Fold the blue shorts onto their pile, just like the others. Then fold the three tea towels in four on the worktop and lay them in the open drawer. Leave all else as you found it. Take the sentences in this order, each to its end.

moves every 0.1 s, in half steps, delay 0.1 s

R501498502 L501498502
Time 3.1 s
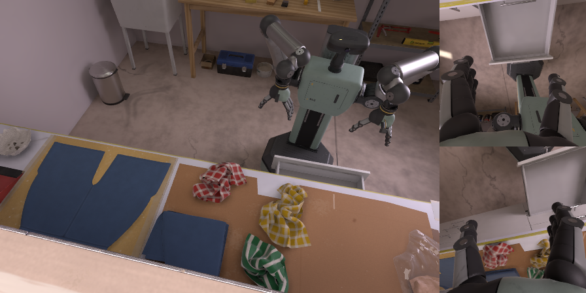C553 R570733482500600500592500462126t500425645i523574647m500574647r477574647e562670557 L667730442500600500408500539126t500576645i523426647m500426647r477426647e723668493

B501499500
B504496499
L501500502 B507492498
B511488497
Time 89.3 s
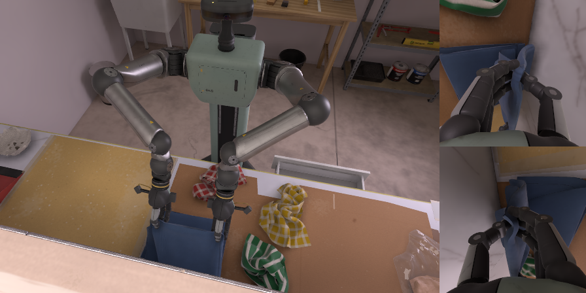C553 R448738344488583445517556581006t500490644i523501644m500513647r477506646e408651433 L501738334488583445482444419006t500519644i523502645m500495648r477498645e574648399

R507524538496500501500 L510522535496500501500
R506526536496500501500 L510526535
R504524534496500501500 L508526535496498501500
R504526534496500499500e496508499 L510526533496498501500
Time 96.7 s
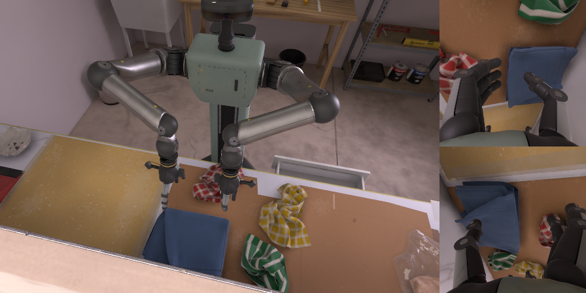C553 R455741376495597475521526594126t500428646i523594635m500572647r477594636e403648437 L509741366495597475479474406040t500529645i523472647m500472647r477472647e580647400

Rt500498499i500506495m500499500r500507494
R500500500500502500500t500503499m500496500
R501500496498504501500t500506500m500492500
R502498491498506499500t500509500m500490500e509498495
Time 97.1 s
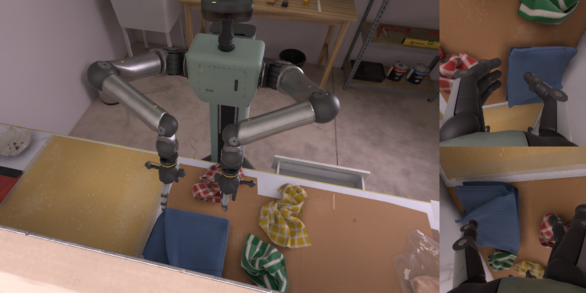C553 R455741376495597475521526594126t500426645i523601630m500572647r477602630e403648437 L509741366495597475479474406040t500529645i523472647m500472647r477472647e580647400

R500498487497508497500t500510500m500490500
R501498483497510497500t500510500m500490500
R501498481497512497500t500508500m500490500
R500498479496516495500t500506500m500489500
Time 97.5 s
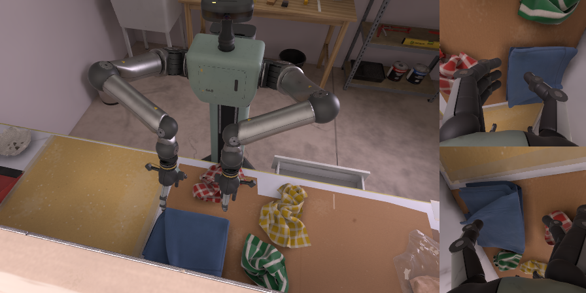C553 R455741373495596473527527592104t500437646i523602630m500559647r477602629e405648436 L509741366495597475479474406040t500529645i523472647m500472647r477472647e580647400

R501500475496518495500t500506499m500488500
R502500470496518495500t500507499m500488500
R503498466494520493500t500508499m500488500
R503498466494522493500t500508500m500489500
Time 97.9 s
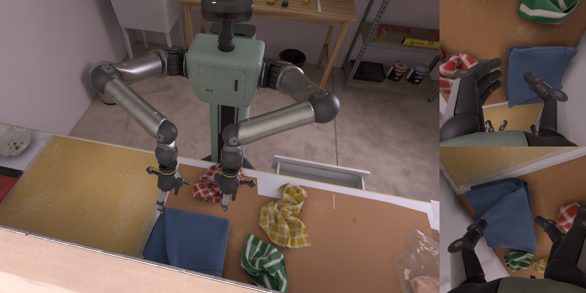C553 R455742366495596472540528587083t500445645i523602630m500545647r477602629e407650434 L509741366495597475479474406040t500529645i523472647m500472647r477472647e580647400

R503500468494522493500t500509500m500489500
R503500468494522493500t500509500m500488500
R501500468494522493500t500509500m500495500
R501500468494522493500t500509500m500495500
